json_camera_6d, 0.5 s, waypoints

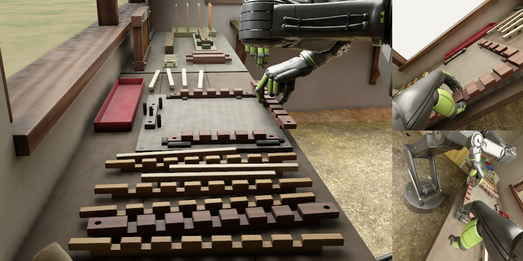R 214 -230 1414, 1 93 36, 5 36 -93, 43, tips 15 18 124, 24 75 125, 7 76 125, -10 40 66, -21 39 59. L 203 -76 1129, -20 88 43, 98 17 12, 25, tips 16 -26 124, 24 -66 125, 6 -66 125, -10 -43 56, -22 -42 51. Base. Camera 378, -1 -93 -36
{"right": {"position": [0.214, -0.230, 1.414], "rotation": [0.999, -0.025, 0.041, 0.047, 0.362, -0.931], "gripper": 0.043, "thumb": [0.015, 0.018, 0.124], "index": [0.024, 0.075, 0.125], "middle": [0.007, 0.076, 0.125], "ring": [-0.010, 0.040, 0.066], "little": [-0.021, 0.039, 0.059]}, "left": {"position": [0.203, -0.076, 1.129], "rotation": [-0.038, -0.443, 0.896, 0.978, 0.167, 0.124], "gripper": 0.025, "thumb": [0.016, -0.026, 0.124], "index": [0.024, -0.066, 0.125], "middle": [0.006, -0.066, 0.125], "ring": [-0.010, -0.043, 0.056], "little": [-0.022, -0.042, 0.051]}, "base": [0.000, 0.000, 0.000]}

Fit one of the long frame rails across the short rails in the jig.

{"right": {"position": [0.215, -0.229, 1.415], "rotation": [0.999, -0.026, 0.040, 0.047, 0.362, -0.931], "gripper": 0.043, "thumb": [0.015, 0.018, 0.124], "index": [0.024, 0.075, 0.125], "middle": [0.006, 0.076, 0.125], "ring": [-0.010, 0.040, 0.066], "little": [-0.021, 0.039, 0.059]}, "left": {"position": [0.204, -0.069, 1.129], "rotation": [-0.016, -0.437, 0.900, 0.969, 0.215, 0.121], "gripper": 0.011, "thumb": [0.017, -0.043, 0.119], "index": [0.023, -0.058, 0.123], "middle": [0.006, -0.059, 0.122], "ring": [-0.011, -0.042, 0.056], "little": [-0.022, -0.042, 0.051]}, "base": [0.000, 0.000, 0.000]}
